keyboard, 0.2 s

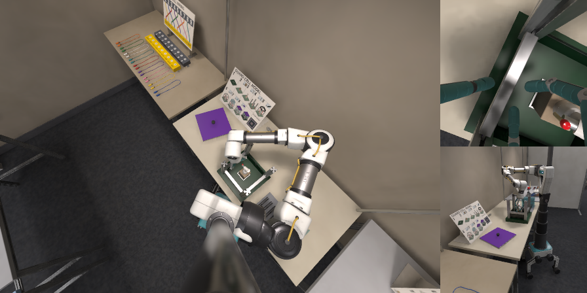R 102 1002 286, 15 98 11, 56 1 -83, 42, tips 0 -35 199, 21 11 199, -19 11 199. Base. Head 24 69. Camera 1993, 0 93 36, 100 0 0

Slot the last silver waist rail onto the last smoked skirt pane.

> a1 r1 z6 thumb 0 3 0
